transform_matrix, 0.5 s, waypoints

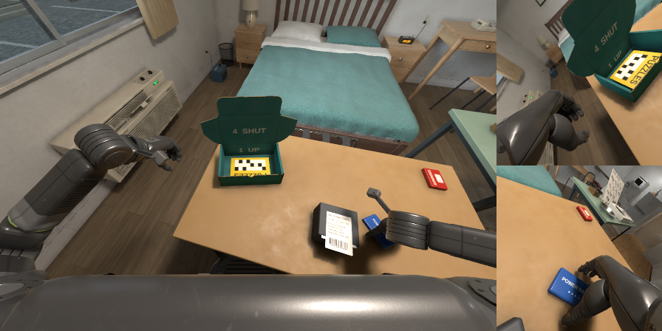R 216 -455 825, 0 0 -100, 33 -95 0, 89, tips 15 -6 125, 20 97 127, 4 99 125, -13 100 122, -28 100 105. L 393 248 964, 1 1 -100, -97 26 -1, 26, tips 15 -27 124, 21 -68 125, 4 -67 125, -12 -68 121, -27 -70 109. Base. Head 0 54. Camera 71 -1 1410, 57 0 -82, 0 -100 0
right matrix: 0.946 0.325 0.001 0.216 0.325 -0.946 -0.004 -0.455 0.000 0.004 -1.000 0.825; gripper: 0.089; thumb: 0.015 -0.006 0.125; index: 0.020 0.097 0.127; middle: 0.004 0.099 0.125; ring: -0.013 0.100 0.122; little: -0.028 0.100 0.105
left matrix: -0.258 -0.966 0.012 0.393 -0.966 0.258 0.007 0.248 -0.010 -0.010 -1.000 0.964; gripper: 0.026; thumb: 0.015 -0.027 0.124; index: 0.021 -0.068 0.125; middle: 0.004 -0.067 0.125; ring: -0.012 -0.068 0.121; little: -0.027 -0.070 0.109
base: 0.000 0.000 0.000
head: -0.001 0.943

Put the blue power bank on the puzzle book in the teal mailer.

right matrix: 0.945 0.326 0.002 0.216 0.326 -0.945 -0.004 -0.455 0.001 0.004 -1.000 0.814; thumb: 0.015 -0.004 0.124; index: 0.021 0.100 0.125; middle: 0.004 0.096 0.125; ring: -0.013 0.098 0.122; little: -0.028 0.099 0.105
left little: -0.027 -0.069 0.109
